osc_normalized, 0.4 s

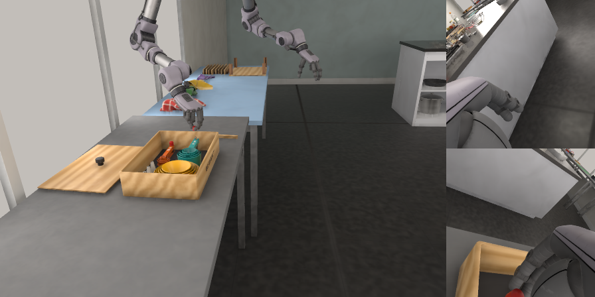R 330 -352 126, 0 0 -100, 98 17 0, 11, tips 14 32 124, 22 59 125, 5 58 125, -12 42 57, -28 39 52. L 331 400 210, 0 0 -100, -100 0 0, 96, tips 15 10 123, 26 -104 125, 5 -104 125, -11 -40 66, -27 -38 59. Base. Camera 1408 -1127 573, -70 60 -38, 66 75 -4

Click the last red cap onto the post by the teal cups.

[-0.003, 0.007, -0.062, -0.004, 0.039, -0.001, 1.00, 0.000, 0.000, 0.000, 0.000, 0.000, 0.000, 0.000, 0.000, 0.000, 0.000, 0.000, 0.000, 0.000, 0.000, 0.000, 0.000, 0.000, 0.000, 0.000, 0.000, 0.000, -1.00, 0.000, 0.000, 0.000, 0.000, 0.000, 0.000, 0.000, 0.000, 0.000, 0.000, 0.000, 0.000, 0.000, 0.000, 0.000, 0.000, 0.000, 0.000]
